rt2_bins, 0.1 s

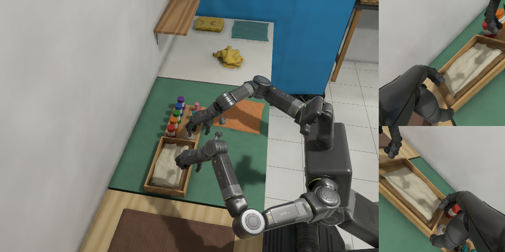R 628 -92 150, 8 1 -100, 98 21 8, 60, tips 15 9 124, 24 84 125, 6 84 125, -10 40 66, -22 39 60. L 629 123 152, 8 0 -100, -98 18 -8, 60, tips 15 -9 124, 23 -85 126, 7 -84 125, -10 -40 66, -21 -39 60. Base. Camera 431 1017 1327, 15 -69 -71, -98 -20 -1

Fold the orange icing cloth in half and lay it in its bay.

0 128 129 128 128 128 128 95 128 128 128 128 128 128 128 128 128 128 128 128 128 128 128 128 129 128 128 128 128 95 128 128 128 128 128 128 128 128 128 128 128 128 128 128 128 128 126 128
